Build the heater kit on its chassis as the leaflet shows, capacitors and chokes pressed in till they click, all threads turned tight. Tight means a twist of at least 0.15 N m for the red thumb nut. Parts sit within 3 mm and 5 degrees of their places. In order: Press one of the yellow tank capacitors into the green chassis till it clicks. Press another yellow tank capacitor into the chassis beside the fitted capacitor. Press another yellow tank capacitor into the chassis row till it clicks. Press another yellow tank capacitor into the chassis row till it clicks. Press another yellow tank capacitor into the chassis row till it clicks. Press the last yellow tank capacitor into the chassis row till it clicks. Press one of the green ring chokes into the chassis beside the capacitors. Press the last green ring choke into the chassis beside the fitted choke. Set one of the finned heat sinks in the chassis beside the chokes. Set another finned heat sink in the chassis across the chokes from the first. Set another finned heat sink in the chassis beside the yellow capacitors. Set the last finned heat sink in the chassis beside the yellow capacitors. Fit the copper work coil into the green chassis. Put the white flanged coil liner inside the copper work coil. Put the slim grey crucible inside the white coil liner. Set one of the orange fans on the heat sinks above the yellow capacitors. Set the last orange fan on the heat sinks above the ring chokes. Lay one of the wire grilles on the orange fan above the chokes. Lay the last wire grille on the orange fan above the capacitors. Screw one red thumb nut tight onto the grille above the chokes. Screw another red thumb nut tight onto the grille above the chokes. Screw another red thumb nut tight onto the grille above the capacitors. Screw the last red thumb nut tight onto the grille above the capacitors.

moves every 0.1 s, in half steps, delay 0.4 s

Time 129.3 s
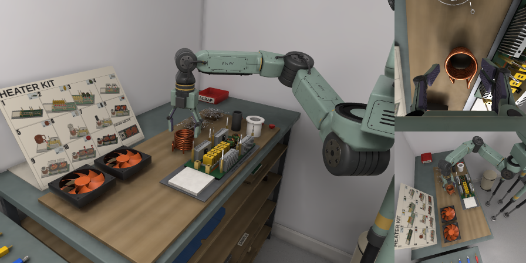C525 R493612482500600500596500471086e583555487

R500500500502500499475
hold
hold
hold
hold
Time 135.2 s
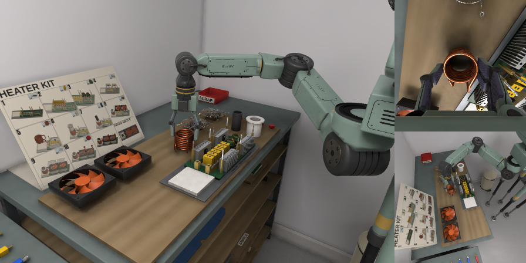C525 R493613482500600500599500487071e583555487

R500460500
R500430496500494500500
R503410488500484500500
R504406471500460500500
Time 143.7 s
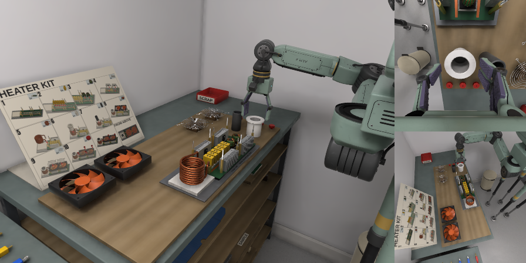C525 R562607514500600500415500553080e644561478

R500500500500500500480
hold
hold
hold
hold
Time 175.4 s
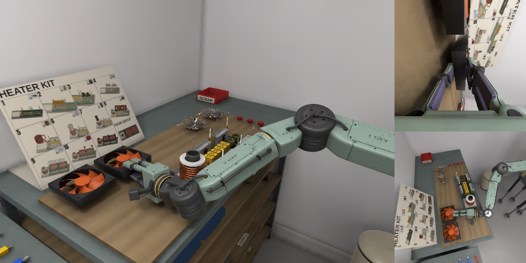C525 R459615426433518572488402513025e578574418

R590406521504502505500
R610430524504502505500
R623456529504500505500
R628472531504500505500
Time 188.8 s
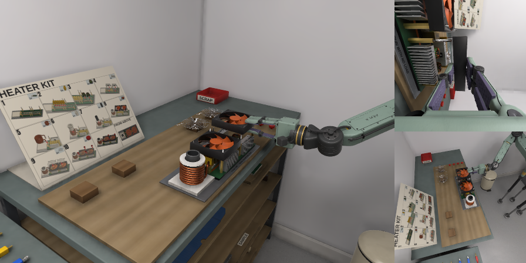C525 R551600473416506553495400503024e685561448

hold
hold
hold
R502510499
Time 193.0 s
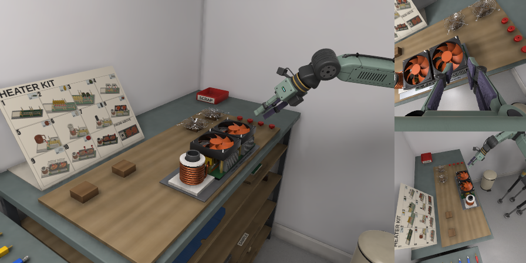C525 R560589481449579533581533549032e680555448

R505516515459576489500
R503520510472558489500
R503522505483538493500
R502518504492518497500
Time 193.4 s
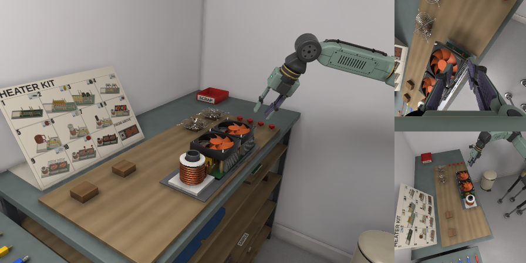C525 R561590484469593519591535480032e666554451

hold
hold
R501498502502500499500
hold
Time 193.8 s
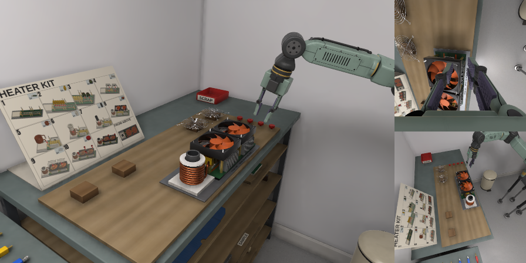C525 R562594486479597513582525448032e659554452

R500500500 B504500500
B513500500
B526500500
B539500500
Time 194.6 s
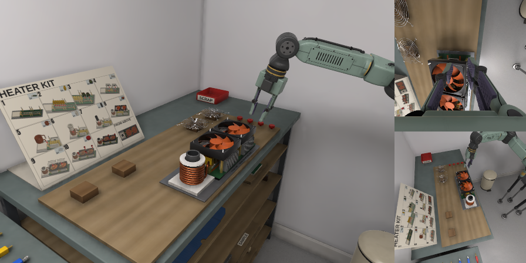C525 R554594491479597514582525448032e652554457

B567500501
B566500501
B560500500
B552500500
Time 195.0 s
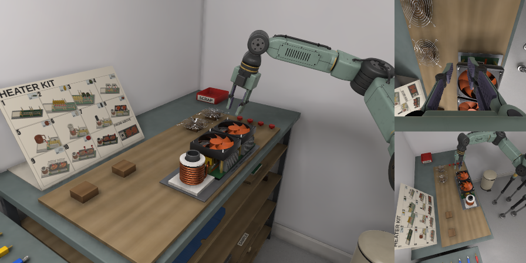C525 R533594505480597514582525448032e630554471

B541500500
B531500500
B517500500
hold
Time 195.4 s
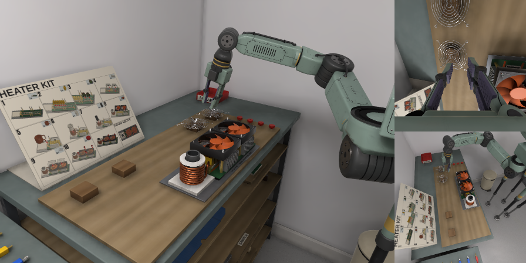C525 R512595520480597514582524448032e609554486

hold
hold
hold
hold
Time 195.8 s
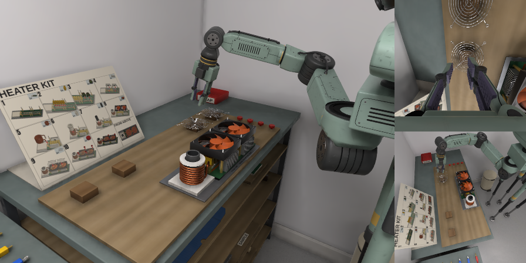C525 R504594524480597514582524448032e602554491

hold
R497508499497500495540
R495520498493500490540
R492542497488500484540
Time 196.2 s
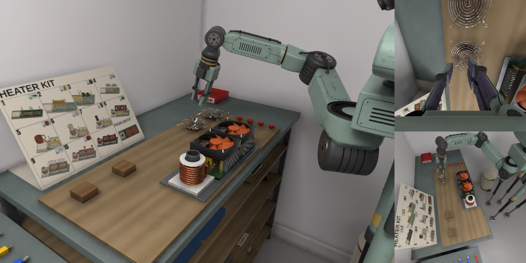C525 R505594524479597514582525448032e602554490

R491562495485500478540
R489572496487500477540e444524507
R492570497489500481540e452524506
R495552498492500488540e469520504
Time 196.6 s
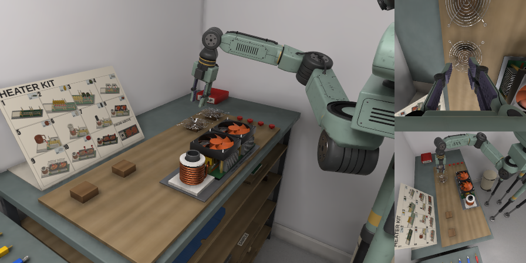C525 R504598524486599509583517447043e597555491

R497534499495500494540
R500516500499500498540
R500506500500500500534
hold
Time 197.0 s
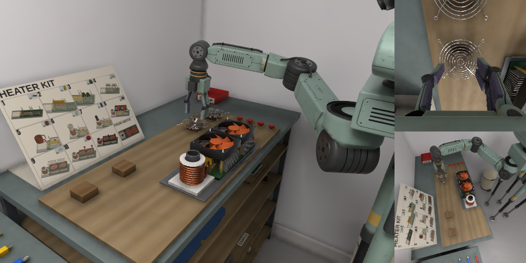C525 R502612523499600501585501447077e588561492

hold
hold
hold
R502498499
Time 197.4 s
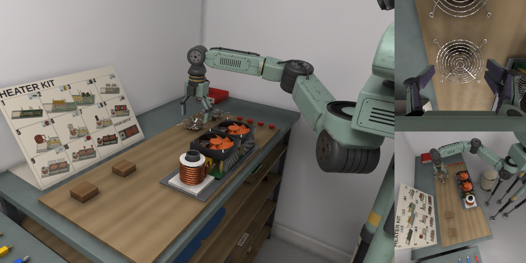C525 R502614523500600500585500447112e587562493

hold
hold
hold
R499516498
R497530499
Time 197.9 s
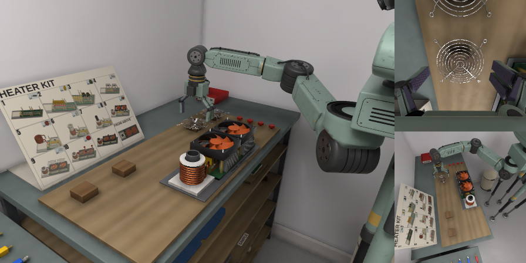C525 R503614523500600500585500447120e587562493

R498540501
R498534501
R500520500
R500508500
hold
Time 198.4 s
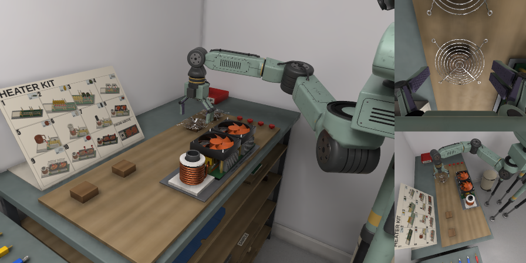C525 R502618523500600500585500447120e588564493

hold
R500500500500498500480
hold
hold
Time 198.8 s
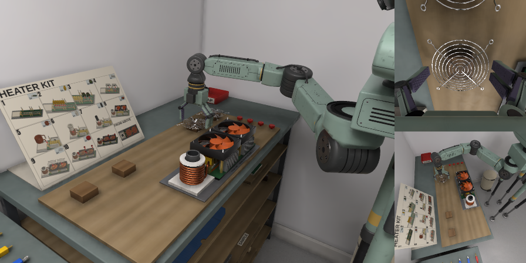C525 R502621523500600500585500447120e588566494

hold
hold
hold
hold
hold
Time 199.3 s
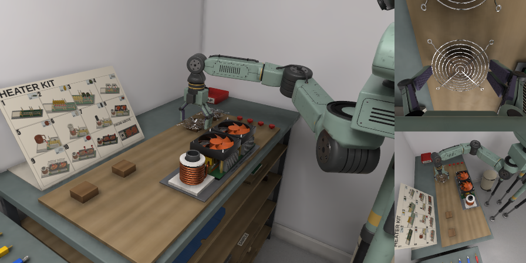C525 R502621523500600500585500447111e588566494

hold
hold
R502484499e498484496
R505466496
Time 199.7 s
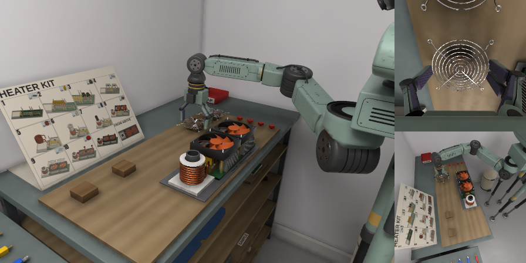C525 R502621523500600500585500447110e588566494

R515438481
R531422463
R550418438e560448486
R566428421e576448483
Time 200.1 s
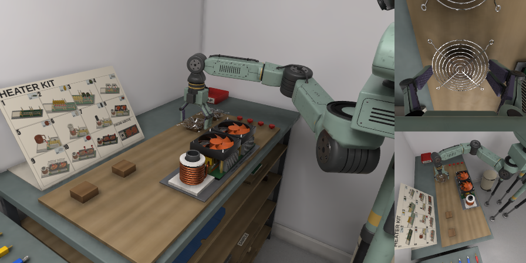C525 R502619523500600500585500447109e588563493

R576442410e585454479
R580456404
R581470401
R581480401499500498500e584482472
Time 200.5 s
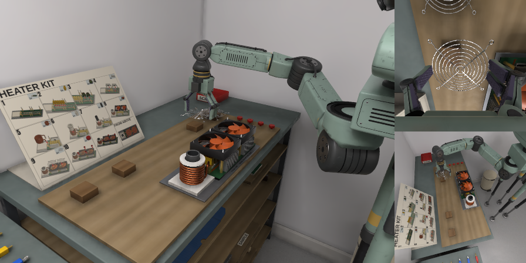C525 R510604514499600501585501447109e599554491

R574498413e574488473
R559514429e561498479
R536526456e538508491
R517528476
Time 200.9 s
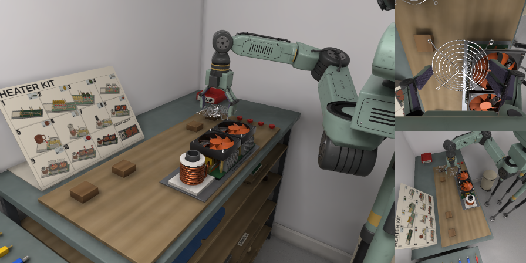C525 R526596494499600501585502447109e618549486

R505520493
hold
R500500500
hold
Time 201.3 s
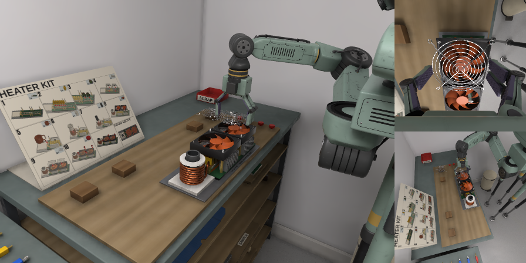C525 R537599482500600501585501447109e627549483

R500500500
R500508500
R500516500
R498520501
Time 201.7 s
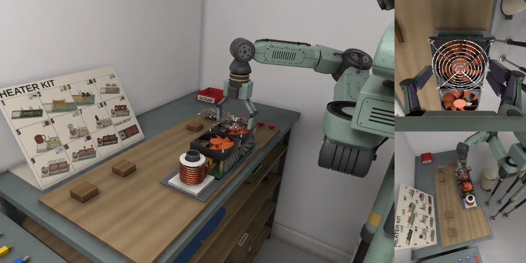C525 R537600482500600501585501447109e627550483

R498520501
hold
hold
hold
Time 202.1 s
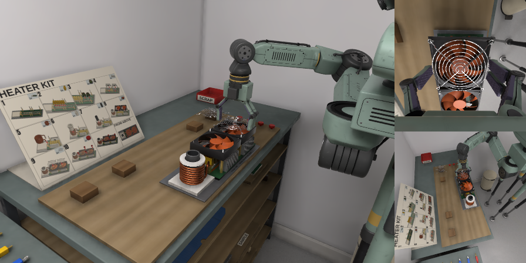C525 R537603481500600501585500447109e627551484

R500500500500500500510
hold
hold
hold
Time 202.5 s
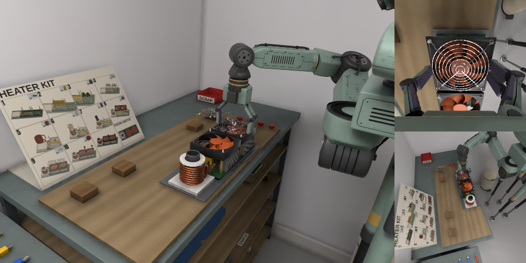C525 R537605482500600501585501447109e627552484

hold
hold
R500486500
R500474504
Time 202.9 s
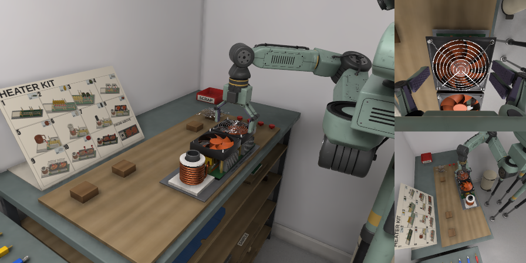C525 R537605482500600501585501447120e627552484

R495470527e494488496
R489478559e486494502
R481488594e475504512
R475498619e463514520
R474508635500500500500e453520523
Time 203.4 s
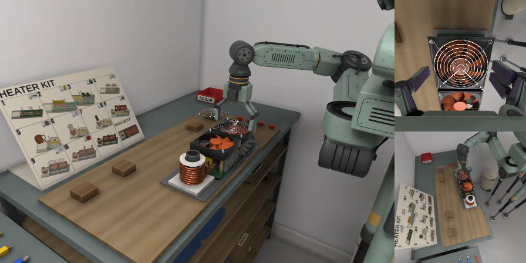C525 R537601482500600501585501447120e626551484

R475514637e447522523
R474518635e440522522
R474522635e431524522
R474530635e424530521
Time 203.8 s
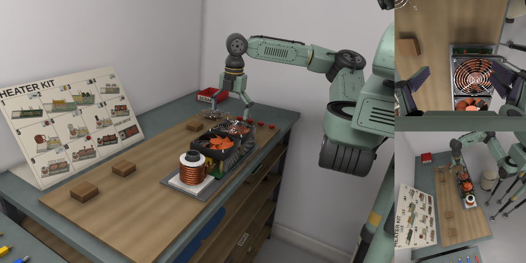C525 R532599502500600500585500447120e619553487

R474534630503502501500e416532519
R476540616e416532514
R481542594e424526508
R488540562
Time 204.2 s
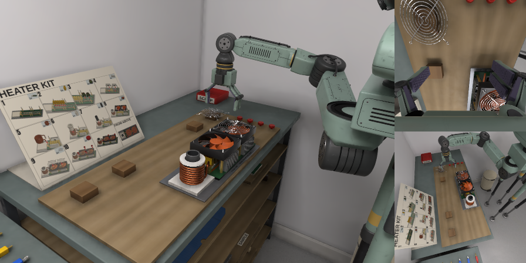C525 R527603530500600499585499448120e605558492

R492532535
R496520515
hold
hold
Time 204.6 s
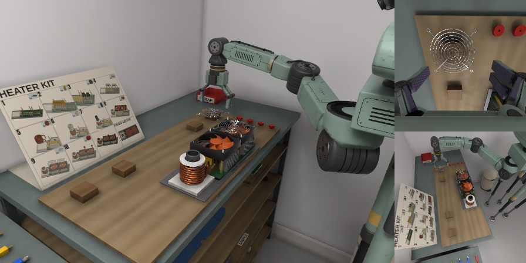C525 R523611552500600498585499447120e589564493

hold
R501514502
R501528502
R501538502
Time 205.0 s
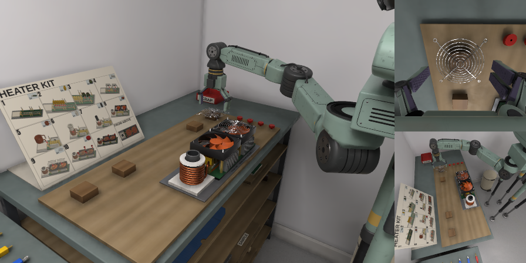C525 R522614555500600500585500447120e588566494

R500532500
R500520500
hold
R500500500
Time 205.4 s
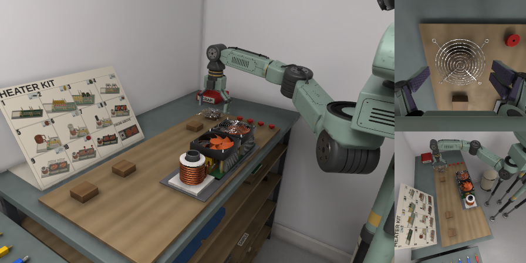C525 R522618555500600500585500447120e589568494

hold
R500500500500500500481
hold
hold
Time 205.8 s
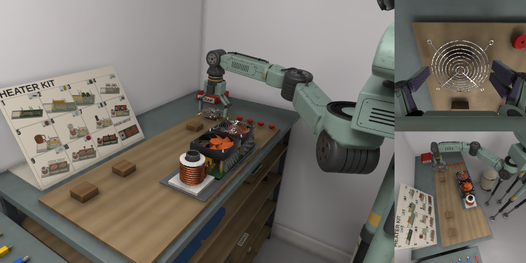C525 R522621555500600500585500447120e589569495

hold
hold
hold
hold
hold
